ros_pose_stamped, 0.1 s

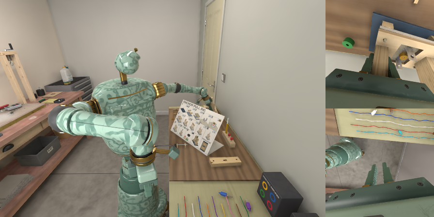R 586 -231 353, 0 0 -100, 91 -41 0, 17. L 119 853 112, 34 30 -89, -66 75 0, 34. Base. Camera 871 -389 765, -70 58 -41, 65 76 -5
right_pose: {position: {x: 0.5857, y: -0.2307, z: 0.3535}, orientation: {x: -0.840, y: -0.543, z: -0.001, w: 0.000}}
right_gripper: {position: 0.0169}
left_pose: {position: {x: 0.1192, y: 0.8534, z: 0.1118}, orientation: {x: -0.345, y: 0.909, z: 0.083, w: 0.218}}
left_gripper: {position: 0.0338}
base: {forward: 0.0000, left: 0.0000, turn_left: 0.000}

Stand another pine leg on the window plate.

right_pose: {position: {x: 0.5857, y: -0.2312, z: 0.3533}, orientation: {x: -0.840, y: -0.543, z: -0.001, w: 0.001}}
left_pose: {position: {x: 0.1195, y: 0.8536, z: 0.1114}, orientation: {x: -0.341, y: 0.911, z: 0.082, w: 0.218}}
left_gripper: {position: 0.0457}
base: {forward: -0.0001, left: 0.0000, turn_left: 0.000}
